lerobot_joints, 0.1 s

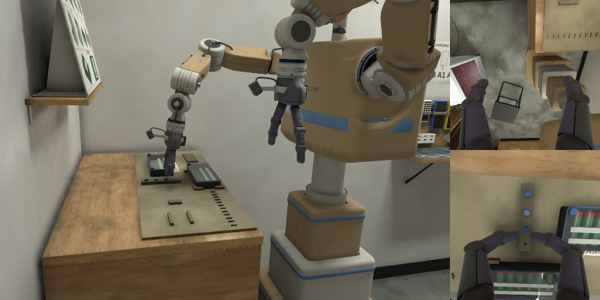R joints 100 13 -121 80 -59 4 -112, 485 -179 38, 17 0 -98, 0 -100 0, 17, tips 0 -17 130, 0 16 131. L joints 140 40 -112 136 -71 33 -86, 279 255 232, 0 0 -100, 0 -100 0, 126, tips 0 75 146, 0 -74 147. Torso joints 501. Base. Camera 608 942 413, -26 -93 -25, -96 26 4
{"right_j1.pos": 99.7, "right_j2.pos": 13.1, "right_j3.pos": -120.8, "right_j4.pos": 79.8, "right_j5.pos": -58.9, "right_j6.pos": 3.6, "right_j7.pos": -112.0, "right_grip.pos": 13, "right_thumb_x.pos": 0.0, "right_thumb_y.pos": -17.2, "right_thumb_z.pos": 130.1, "right_index_x.pos": 0.0, "right_index_y.pos": 16.3, "right_index_z.pos": 130.6, "left_j1.pos": 139.7, "left_j2.pos": 40.0, "left_j3.pos": -111.9, "left_j4.pos": 135.6, "left_j5.pos": -71.4, "left_j6.pos": 32.9, "left_j7.pos": -86.1, "left_grip.pos": 100, "left_thumb_x.pos": 0.0, "left_thumb_y.pos": 74.6, "left_thumb_z.pos": 146.0, "left_index_x.pos": 0.0, "left_index_y.pos": -74.1, "left_index_z.pos": 146.5, "t1.pos": 500.5, "forward.pos": 0.0, "left.pos": 0.0, "turn_left.pos": 0.0}

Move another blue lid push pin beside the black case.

{"right_j1.pos": 99.0, "right_j2.pos": 13.0, "right_j3.pos": -121.2, "right_j4.pos": 79.0, "right_j5.pos": -58.3, "right_j6.pos": 3.5, "right_j7.pos": -112.5, "right_grip.pos": 13, "right_thumb_x.pos": 0.0, "right_thumb_y.pos": -17.1, "right_thumb_z.pos": 130.1, "right_index_x.pos": 0.0, "right_index_y.pos": 15.6, "right_index_z.pos": 130.5, "left_j1.pos": 139.7, "left_j2.pos": 40.0, "left_j3.pos": -111.9, "left_j4.pos": 135.6, "left_j5.pos": -71.4, "left_j6.pos": 32.9, "left_j7.pos": -86.1, "left_grip.pos": 100, "left_thumb_x.pos": 0.0, "left_thumb_y.pos": 74.6, "left_thumb_z.pos": 146.0, "left_index_x.pos": 0.0, "left_index_y.pos": -74.1, "left_index_z.pos": 146.5, "t1.pos": 500.5, "forward.pos": 0.0, "left.pos": -0.2, "turn_left.pos": 0.0}
